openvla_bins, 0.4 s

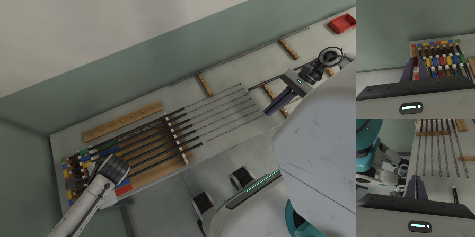R 361 -26 744, -52 67 53, -38 -74 56, 6. L -300 270 629, -54 55 64, -42 -83 36, 16. Base. Camera 775, -8 -38 -92

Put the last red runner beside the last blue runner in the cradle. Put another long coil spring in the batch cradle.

123 131 129 128 128 128 0 129 138 142 124 127 133 24 128 128 128
